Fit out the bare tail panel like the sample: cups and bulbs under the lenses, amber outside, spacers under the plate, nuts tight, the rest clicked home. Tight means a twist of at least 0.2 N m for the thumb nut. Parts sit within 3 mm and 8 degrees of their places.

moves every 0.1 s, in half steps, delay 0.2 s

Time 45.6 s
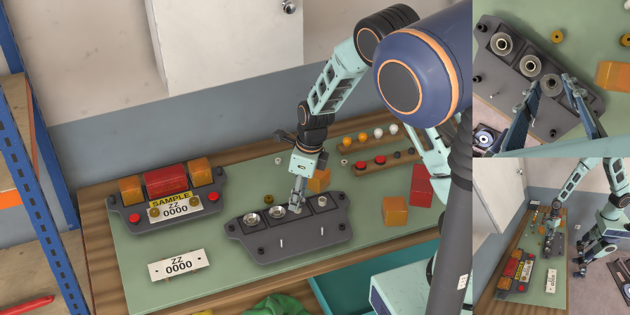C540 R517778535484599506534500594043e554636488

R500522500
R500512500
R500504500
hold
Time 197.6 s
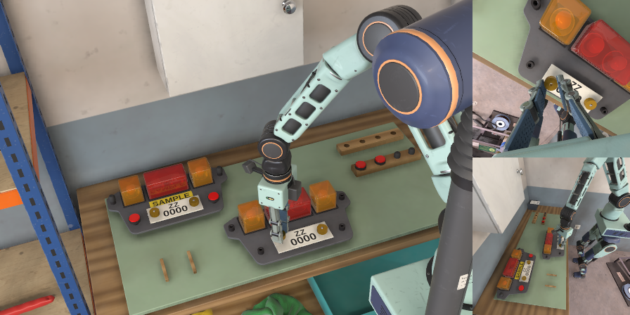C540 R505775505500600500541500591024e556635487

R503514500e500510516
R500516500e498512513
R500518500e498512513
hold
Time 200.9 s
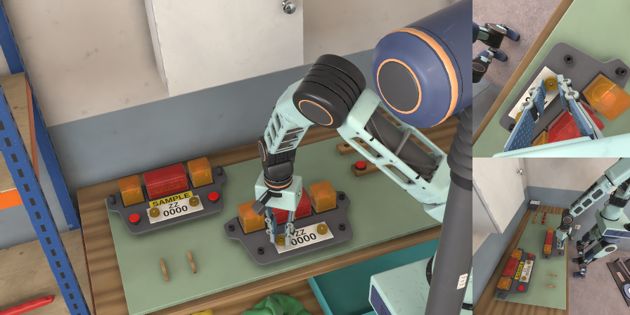C540 R506779505500600500416500555024e524642452

R499498498501614502500e472524458
R497498497501612502500
R497498497500614500500
R497498497500612500500
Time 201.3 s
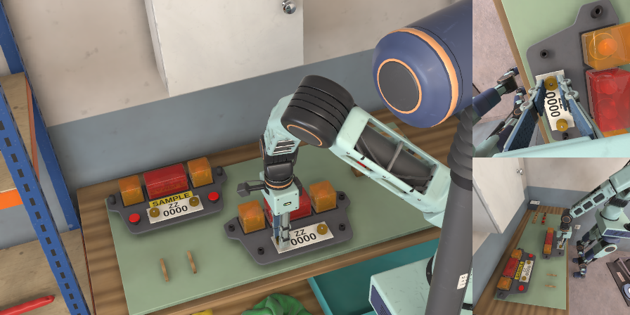C540 R506780505500600500489500599024e518647444

R497496497501594502500
R497496497501574502500
R497496497500542500500e491512484
hold
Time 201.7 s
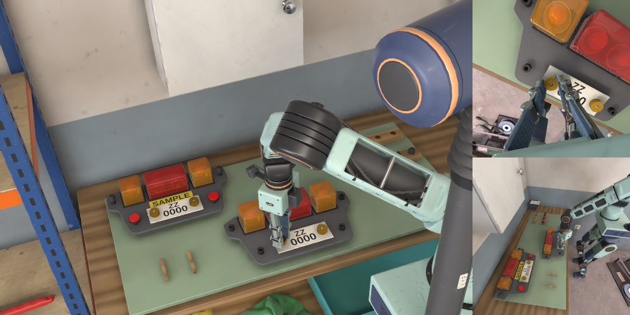C540 R506780505500600500561500579024e514651439

hold
R497496497500498500511
hold
hold
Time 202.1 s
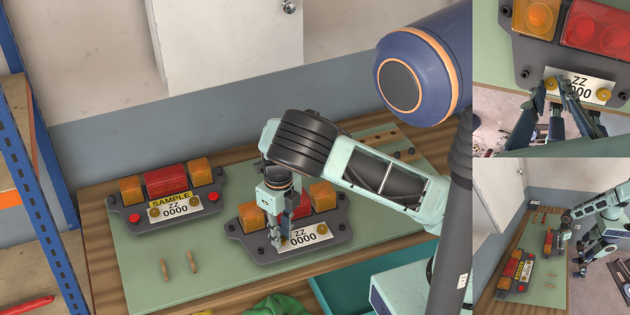C540 R506780505500600500570500571025e514652438

R501500502500500500500
R501502502500496500500
R501502502500470500500
R500500500500440500500
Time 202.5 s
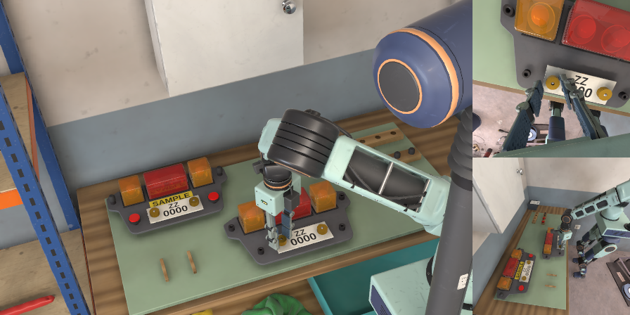C540 R505779505500600500569500572035e514652438

R503500500500412500500e515480521
R503500500502392499500
R501500502500384497500
R500500500500382497500
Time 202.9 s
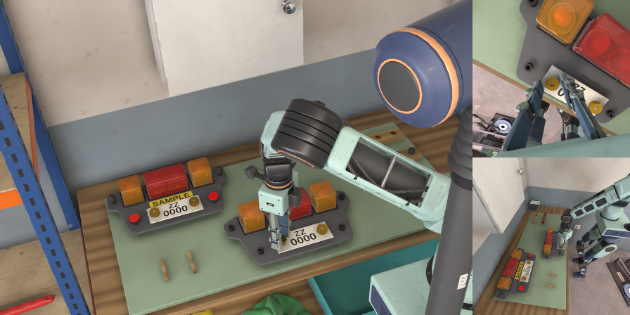C540 R506779505500600500525500597035e517648442

R500500500500384500500
R500500500500386500500
R501498502499382498500e524480534
R501500502500382497500
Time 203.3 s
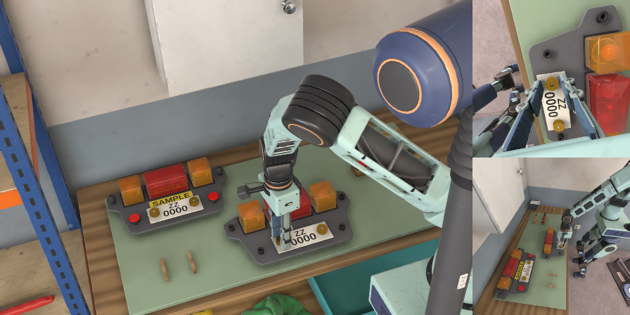C540 R505779505500600500441500581035e523642451

R500500500502384499500
R500500500500384500500
R501500502499384498500
R501500502499384498500
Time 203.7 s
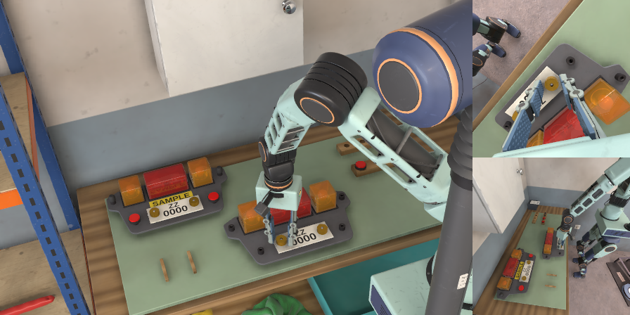C540 R505779505500600501400500505035e529638458

R500500500499386498500e525492529
R500500500500382500500
R500500500502384499500
R500500500502386499500
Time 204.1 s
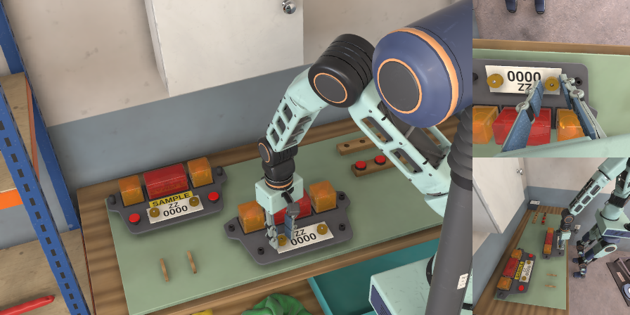C540 R506779505500600500433500426035e535636466

R500500500499384498500
R501500502499384498500
R500500500500384500500
R499500498500384500500e521500527
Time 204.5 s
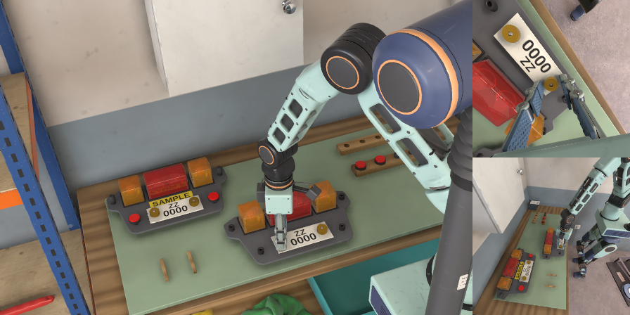C540 R506779505500600500525500403035e541635473

R500500500502384499500
R500502500500386497500
R503502500499384498500
R501500502500386500500
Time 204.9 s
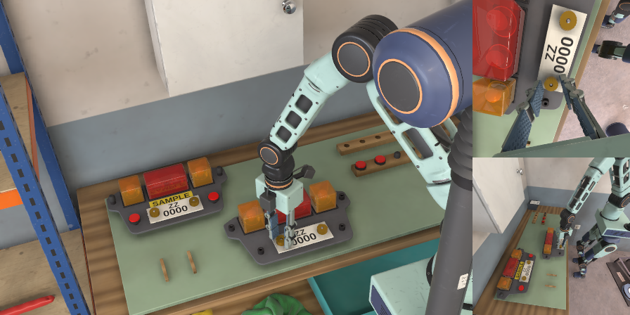C540 R505779505500600500586500449035e546635479

R502500499500386500500
R500500497499386498500
R500502500499402498500
R500500503500426500482e514506517
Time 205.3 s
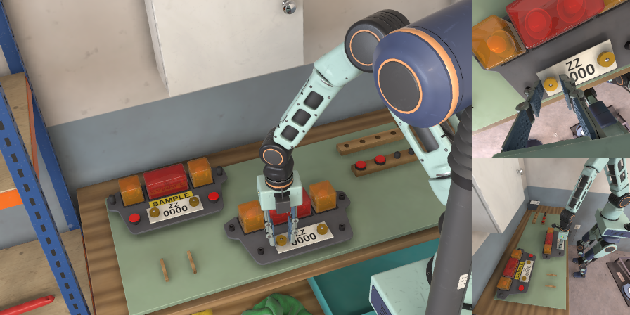C540 R506779505500600500590500543035e552637487

R500500500500458500500
hold
hold
hold
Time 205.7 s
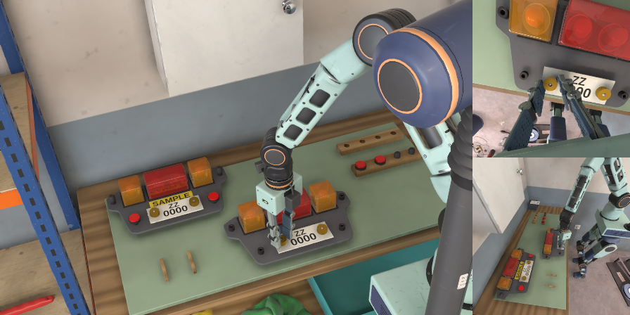C540 R505779505500600500569500572025e554638490

hold
R503500500500506500500
R503500500500532500500
R503500500500562500500
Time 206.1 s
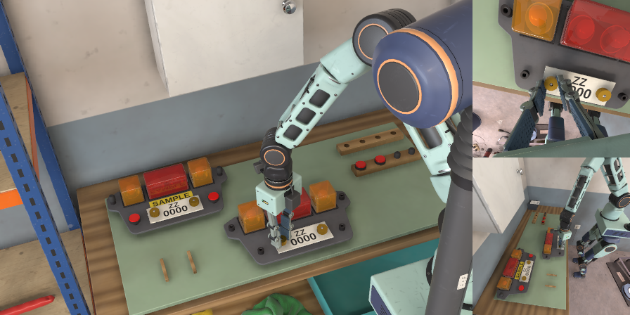C540 R505779505500600500569500572024e554638489

R503500500500588500500
R503500500500608500500
R503500500501616502500
R503500500501620502500
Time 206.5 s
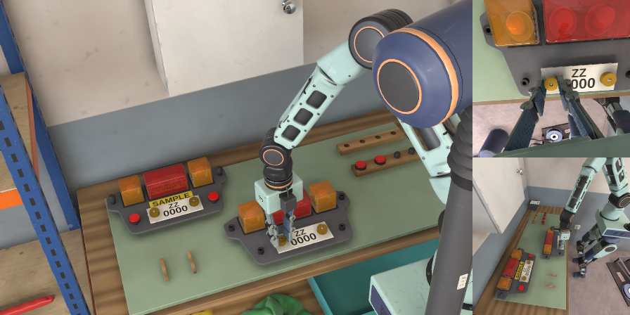C540 R505779505500600500598500519024e550636485

R503500500500620500500
R503500500500622500500e470496462
R503500500501620502500
R503500500501620502500
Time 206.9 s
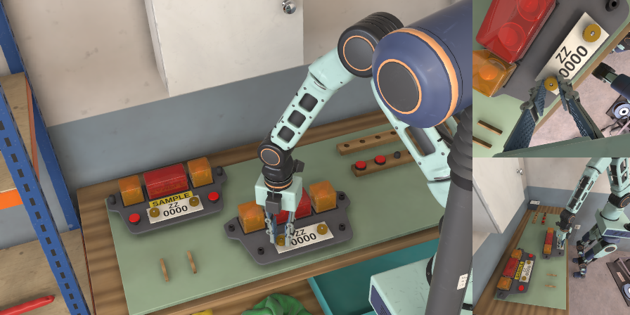C540 R505779505500600500577500436024e545635478

R503498500500620500500
R503498500500618500500e469502464
R503498500500620500500
R503498500500620500500
